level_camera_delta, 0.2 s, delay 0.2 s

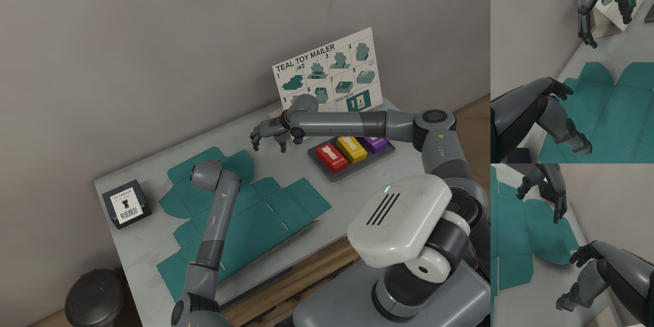R 17 978 820, -1 100 6, -97 -2 24, 75, tips 17 0 124, 28 91 125, 6 94 125, -17 93 121. L -163 993 686, -7 100 1, 5 1 -100, 96, tips 18 10 123, 29 -107 123, 6 -106 125, -18 -107 121. Base. Camera 1074, -5 79 61, 100 7 0

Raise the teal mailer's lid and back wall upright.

R475502502522480509480t500510500i499490500m500489500r501489500 L553475416497478499500t499502499i500499500m500499500r500500500 B500500501
